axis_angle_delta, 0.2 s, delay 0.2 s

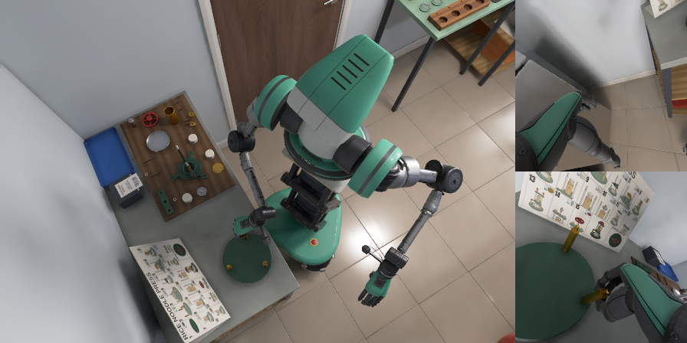R 387 -85 79, 0 -1 -100, 81 -59 1, 4, tips 10 35 123, 23 61 125, 5 46 121, -10 43 56, -22 42 51. L 233 440 120, -1 0 -100, -98 -17 1, 96, tips 15 12 123, 21 -106 124, 4 -106 125, -13 -107 122, -28 -104 102. Base. Camera 558 248 1609, -26 -29 -92, -65 76 -5

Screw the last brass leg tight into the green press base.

right position: 0.3 0.3 0.1; rotation: 0.00 -0.01 1.00 1.9; gripper: 1.1; thumb: -0.1 -0.4 0.0; index: 0.0 0.5 0.0; middle: 0.0 0.8 0.1; ring: 0.0 0.0 0.0; little: 0.0 0.0 0.0
left position: 0.1 0.1 -0.1; rotation: -0.57 0.82 -0.03 0.1
base: 0.0 0.0 0.0
